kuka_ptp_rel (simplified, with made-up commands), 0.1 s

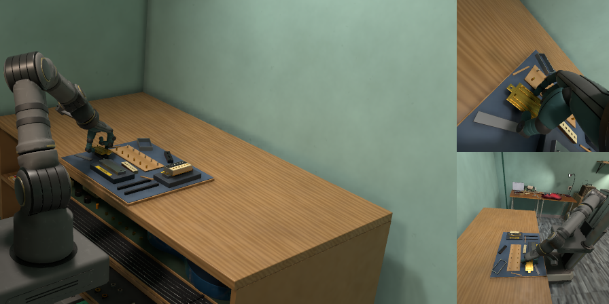R joints -82 29 -38 101 -20 30 68, 427 339 31, 1 4 -100, 100 -1 1, 21, tips 13 15 91, 14 62 92, 5 37 55. Torso joints 456. Base. Camera -618 -1243 843, 65 66 -38, 73 -67 10

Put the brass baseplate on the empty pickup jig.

PTP_REL {A1 -2.61, A2 -4.41, A3 -2.75, A4 4.82, A5 -3.34, A6 -0.63, A7 1.36}
GRIP(5.8)
SET_thumb({thumb_x -0.2, thumb_y 1.8, thumb_z -0.8})
SET_index({index_x 0.1, index_y -1.0, index_z -0.2})
SET_middle({middle_x 0.0, middle_y 1.0, middle_z -1.6})
